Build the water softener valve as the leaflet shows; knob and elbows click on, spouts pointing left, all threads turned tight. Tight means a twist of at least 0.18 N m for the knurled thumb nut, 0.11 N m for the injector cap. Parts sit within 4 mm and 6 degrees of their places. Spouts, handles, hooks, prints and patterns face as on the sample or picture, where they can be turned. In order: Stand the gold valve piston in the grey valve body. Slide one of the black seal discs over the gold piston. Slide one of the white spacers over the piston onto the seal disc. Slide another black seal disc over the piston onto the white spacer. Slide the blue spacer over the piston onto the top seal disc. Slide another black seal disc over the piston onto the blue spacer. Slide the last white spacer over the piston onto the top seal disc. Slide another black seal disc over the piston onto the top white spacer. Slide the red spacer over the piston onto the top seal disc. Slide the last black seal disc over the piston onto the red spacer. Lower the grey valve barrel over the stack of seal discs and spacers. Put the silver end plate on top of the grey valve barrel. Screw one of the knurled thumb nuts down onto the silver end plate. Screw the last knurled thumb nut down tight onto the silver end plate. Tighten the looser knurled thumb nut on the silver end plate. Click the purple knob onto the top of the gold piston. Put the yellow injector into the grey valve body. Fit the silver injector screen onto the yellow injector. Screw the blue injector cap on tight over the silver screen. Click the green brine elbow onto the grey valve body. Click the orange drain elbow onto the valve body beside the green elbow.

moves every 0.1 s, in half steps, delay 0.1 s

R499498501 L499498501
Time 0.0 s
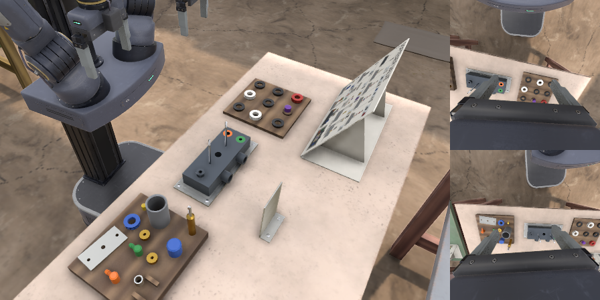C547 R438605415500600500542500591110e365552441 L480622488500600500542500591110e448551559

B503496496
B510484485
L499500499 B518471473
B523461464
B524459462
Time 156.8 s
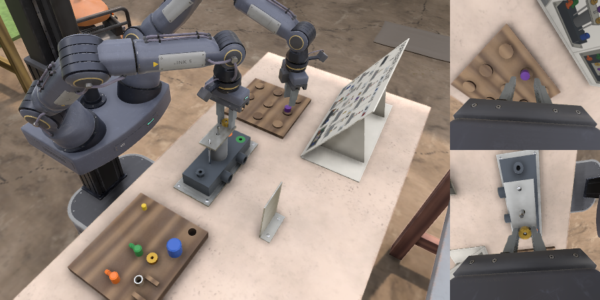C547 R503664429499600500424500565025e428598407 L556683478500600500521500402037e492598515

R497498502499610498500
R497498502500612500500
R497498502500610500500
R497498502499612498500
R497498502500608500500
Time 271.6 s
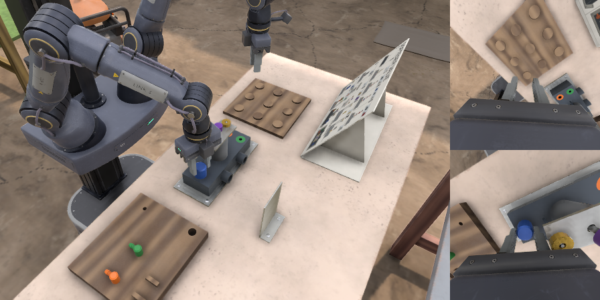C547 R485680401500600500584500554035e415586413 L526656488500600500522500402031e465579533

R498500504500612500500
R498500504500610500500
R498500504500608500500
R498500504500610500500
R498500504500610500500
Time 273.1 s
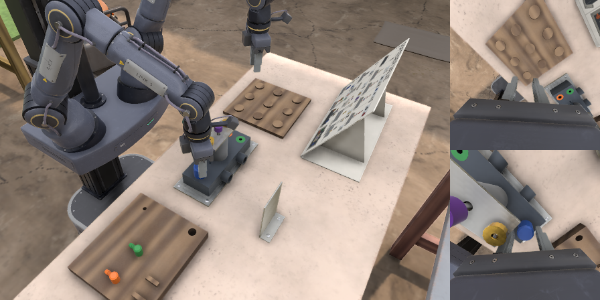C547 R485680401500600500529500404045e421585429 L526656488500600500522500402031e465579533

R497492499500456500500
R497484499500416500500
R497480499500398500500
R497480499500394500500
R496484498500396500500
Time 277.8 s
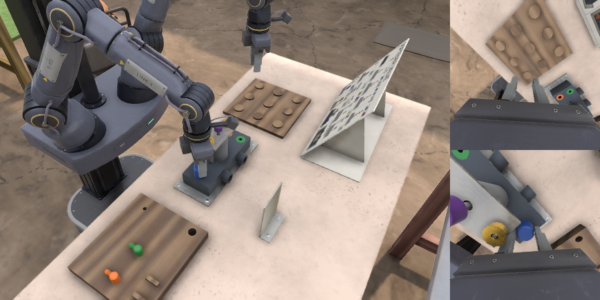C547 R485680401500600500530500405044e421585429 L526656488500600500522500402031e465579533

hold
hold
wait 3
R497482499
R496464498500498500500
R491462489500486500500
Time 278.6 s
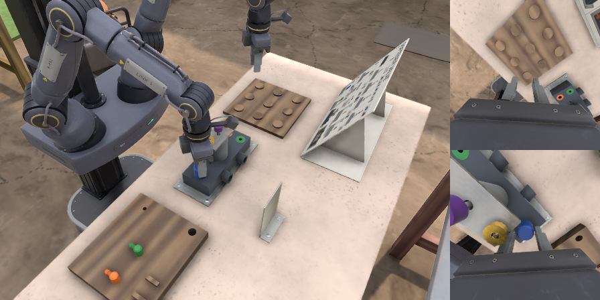C547 R485679401500600500530500405041e421585430 L526657488500600500522500402031e465579533

R483472478499472503500
R474488460498456504500
R466498448498442504493
R460504442498434504500
R461504444498434504500
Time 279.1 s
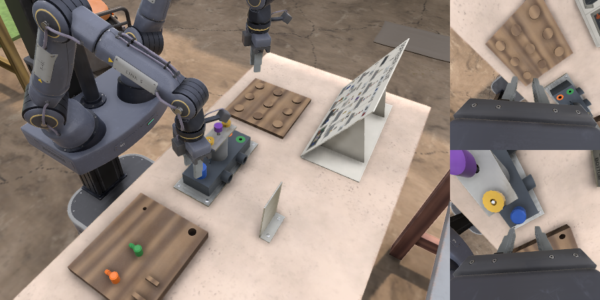C547 R479673392498600498563500423041e414582422 L526657488500600500522500402031e465579533

R463502443495434503500
R463502443495434503500
R463504443495434503500
R464504440496434500500
R463502443496434500500
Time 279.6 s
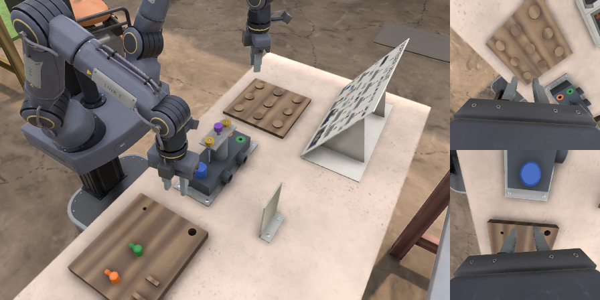C547 R469675376498600492597500474034e407582413 L526656488500600500522500402031e465579533

R464502445496434500500
R465502442494432499500
R465504442494432499500
R465504446494434499500
R466502444493434497500
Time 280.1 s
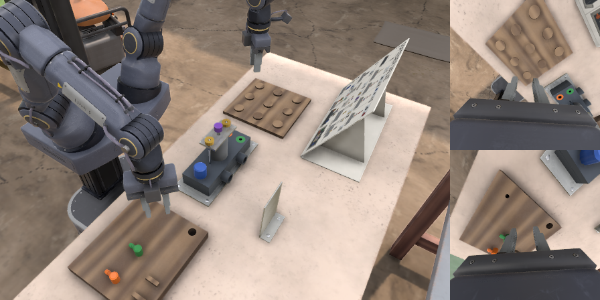C547 R461676362504599489596500529034e400582406 L526656487500600500522500402031e465579533

R467502445495434496500
R467502450496436498500
R473502458496444498500
R480502470498456497500
R488508482499474498500
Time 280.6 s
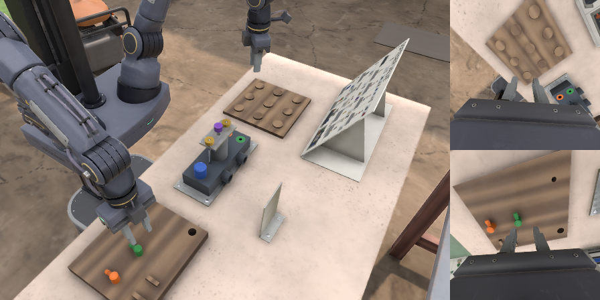C547 R453677348513599489564500577034e391583399 L526656487500600500522500402031e465579533

R492516491
R496512498
R497504499
hold
hold
R498510504500498500500
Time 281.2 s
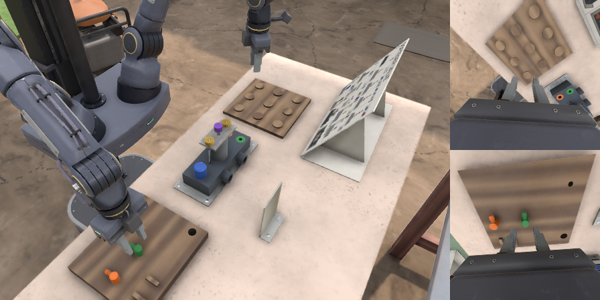C547 R451679345514599491555500584034e391584397 L526656487500600500522500402031e465579533

R498522504
R497530502
R498532501
R499528503
R498520501
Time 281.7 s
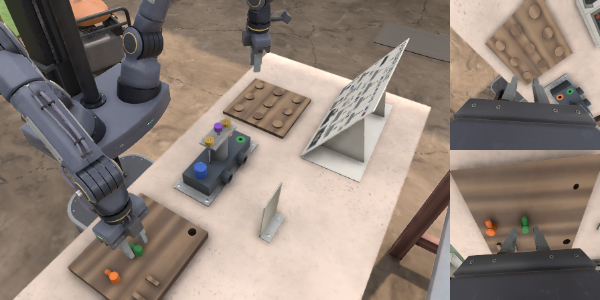C547 R451686345514599491554500584034e393586395 L526656487500600500522500402031e465579533

R498510501
hold
hold
R498498501500500500474
hold
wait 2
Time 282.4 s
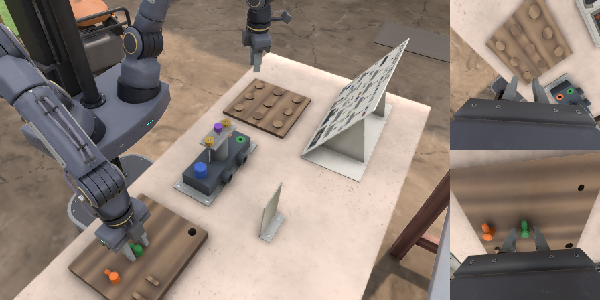C547 R451688345514599491554500584034e393587394 L526656487500600500522500402031e465579533

hold
hold
hold
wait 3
R498480501
R500460504
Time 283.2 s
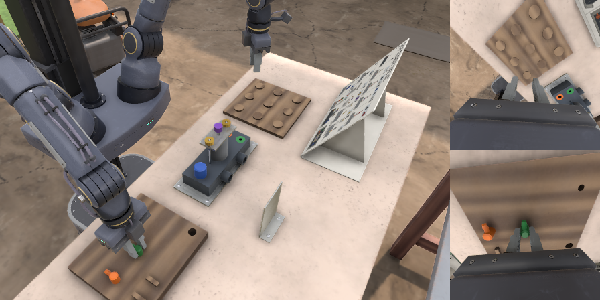C547 R451688345514599491554500584018e394587394 L526656487500600500522500402031e465579533

R511448514499508498500
R525448531500516500500
R545454552500526500500
R562462570500536500500
R568468580498542501500
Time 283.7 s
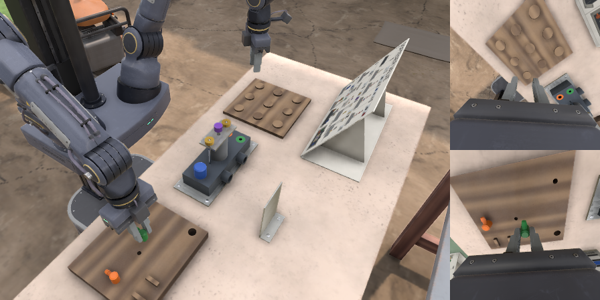C547 R457676352514598489563500577018e393583400 L526656487500600500522500402031e465579533

R569468581500544500500
R570466579500542500500
R571466580500542500500
R571466580500544500500
R567468578502542499500
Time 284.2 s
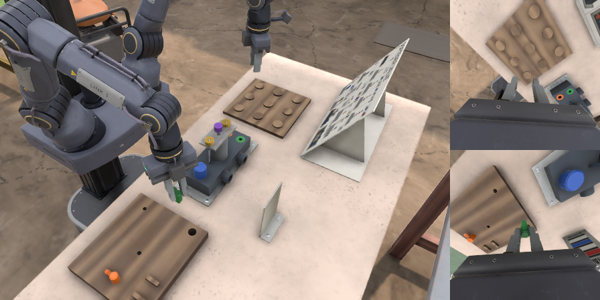C547 R476668373508598484588501547018e404581411 L526656487500600500522500402031e465579533

R568468580501542497500
R568468580499542498500
R569466581500544500500
R568468580500542500500
R569468581502544499500
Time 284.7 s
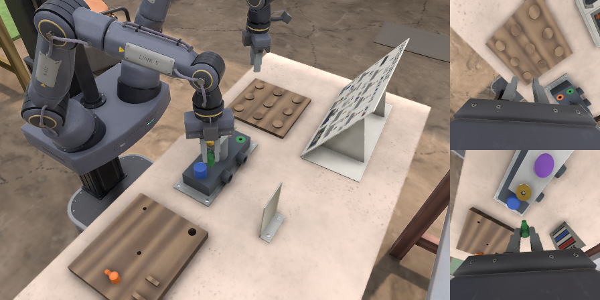C547 R497658396500598482600501505018e423587426 L526656488500600500522500402031e465579533

R567468581502544499500
R556468583499544498500
R543468589499542498500
R527472597500542500500
R512484599500540500500
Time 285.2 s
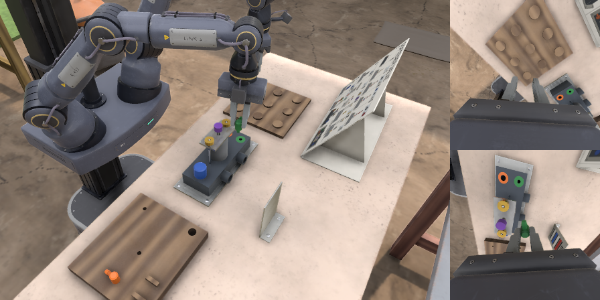C547 R512651417495598483595500469018e437597436 L526657488500600500522500402031e465579533

R503520582500530500500
R500554555502520499500
R499580527
R497586507
R496582498500502500500
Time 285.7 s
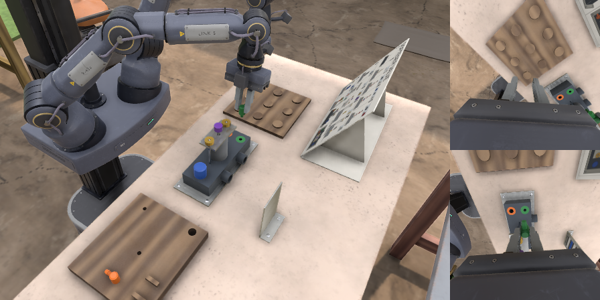C547 R514662436490598485585500447018e441602445 L526657488500600500522500402031e465579533

R497572499
R499556498499500498500
R497534499
R497516499
R497504499
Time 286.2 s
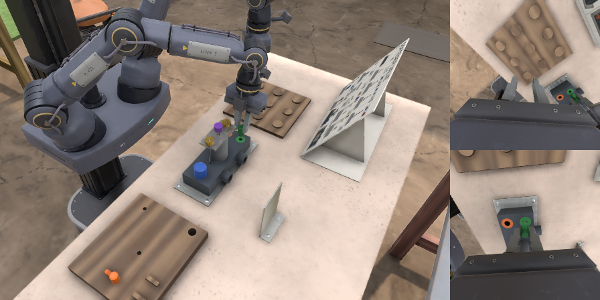C547 R514677436490598485584500446018e442604446 L526657488500600500522500402031e465579533

hold
hold
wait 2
R498502497
R498506497
R498512497
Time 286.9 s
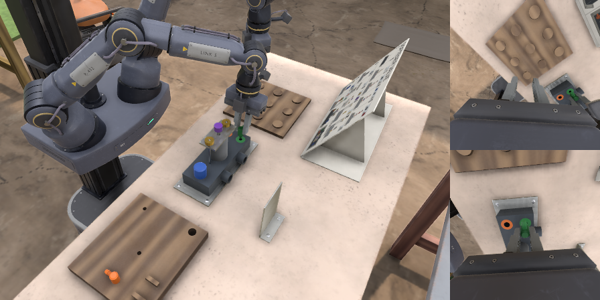C547 R514678436491598485584500447018e442604446 L526657488500600500522500402031e465579533

R497514499
R497518499
R497518499
R497518499
R497518499
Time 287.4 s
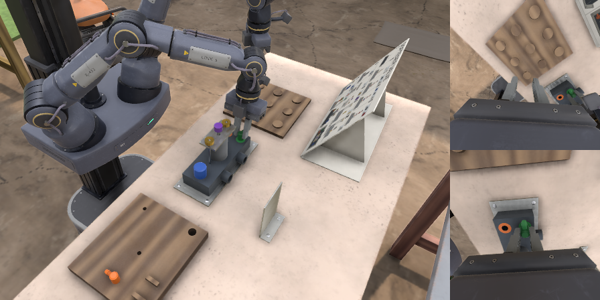C547 R514682435490598485584500447018e443605446 L526657488500600500522500402031e465579533

R497524499
R497530499
hold
hold
R496522500
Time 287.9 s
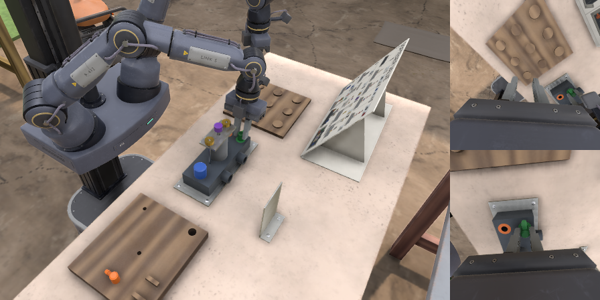C547 R514682435491598484584499447018e443605446 L526657488500600500522500402031e465579532

R496512500
R496504500
R494496499
R496494500
hold
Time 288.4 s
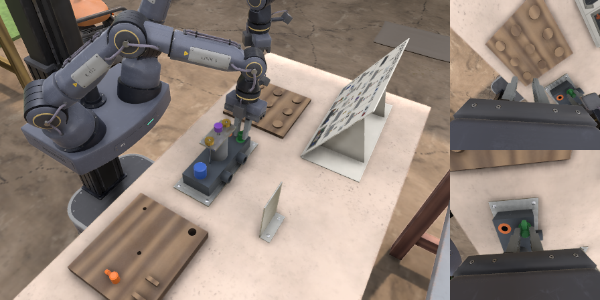C547 R514682435491598485584500446018e443605446 L526657488500600500522500402031e465579533

hold
R497496499
hold
R497494499
hold
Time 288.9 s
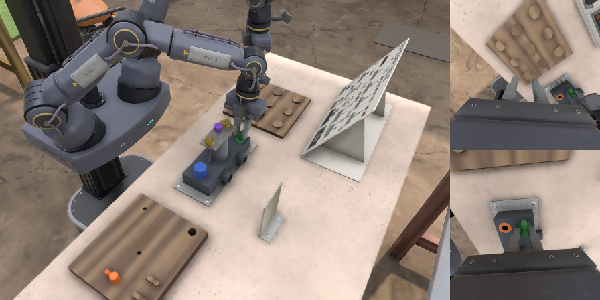C547 R514681435491598485585500447018e443605446 L526656488500600500522500402031e465579533

R497506499
R497520499
R497526499
R497530499
R497534499
